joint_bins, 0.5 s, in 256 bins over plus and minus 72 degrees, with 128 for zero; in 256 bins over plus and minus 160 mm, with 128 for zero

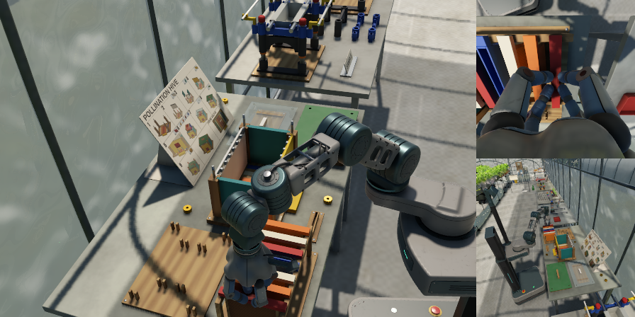R joints 22 -67 43 60 1 77 14, 567 280 136, 0 0 -100, 87 49 0, 19, tips 0 -19 157, 19 0 158, 0 19 158, -19 0 157. Torso joints 585. Base. Camera 485 931 1061, 10 -77 -62, -99 -7 -7

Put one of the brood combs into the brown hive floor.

107 153 111 123 133 151 119 7 128 128 128 128 128 128 128 128 128 128 128 128 128 128 128 128
